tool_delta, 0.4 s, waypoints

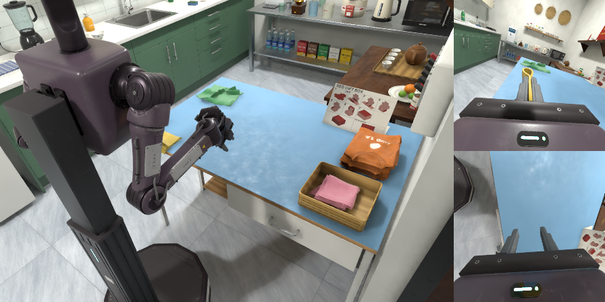R -41 758 977, 24 88 40, 46 -47 75, 45. L -476 832 1307, 57 0 82, 80 -24 -55, 6. Base. Camera 1739, -4 63 77, 100 6 0

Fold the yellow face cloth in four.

R500500500 L502530500501499532495 B500500500
